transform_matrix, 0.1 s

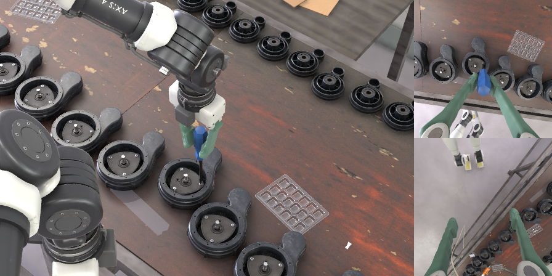R 424 85 406, 0 0 -100, 0 100 0, 124. L 621 515 192, 5 9 -100, 70 -71 -3, 23. Camera 503 -343 1241, 10 64 -77, 99 -12 3
right matrix: -1.000 0.002 0.003 0.424 0.002 1.000 0.002 0.085 -0.003 0.002 -1.000 0.406; gripper: 0.124
left matrix: 0.712 0.701 0.048 0.621 0.696 -0.713 0.087 0.515 0.095 -0.029 -0.995 0.192; gripper: 0.023

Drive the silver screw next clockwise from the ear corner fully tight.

right matrix: -1.000 0.002 0.002 0.424 0.002 1.000 0.002 0.086 -0.002 0.002 -1.000 0.405
left matrix: 0.948 0.315 0.048 0.620 0.310 -0.946 0.090 0.518 0.074 -0.070 -0.995 0.188; gripper: 0.000
